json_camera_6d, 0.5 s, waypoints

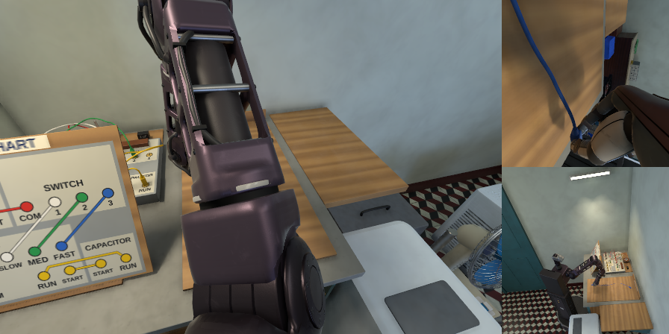R -29 131 494, 7 99 -10, 97 -5 24, 1, tips 12 29 104, 15 48 106, 6 37 54, -8 33 49, -18 33 44. Base. Head -80 42. Camera 484, 0 -74 -67
{"arm": {"position": [-0.029, 0.131, 0.494], "rotation": [-0.236, 0.110, 0.965, 0.969, -0.047, 0.243], "gripper": 0.001, "thumb": [0.012, 0.029, 0.104], "index": [0.015, 0.048, 0.106], "middle": [0.006, 0.037, 0.054], "ring": [-0.008, 0.033, 0.049], "little": [-0.018, 0.033, 0.044]}, "base": [0.000, 0.000, 0.000], "head": [-1.396, 0.734]}

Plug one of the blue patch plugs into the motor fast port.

{"arm": {"position": [-0.050, 0.072, 0.490], "rotation": [-0.576, 0.027, 0.817, 0.816, 0.088, 0.572], "gripper": 0.000, "thumb": [0.015, 0.044, 0.099], "index": [0.016, 0.034, 0.100], "middle": [0.006, 0.037, 0.054], "ring": [-0.008, 0.034, 0.047], "little": [-0.018, 0.034, 0.043]}, "base": [0.000, 0.000, 0.000], "head": [-1.396, 0.734]}
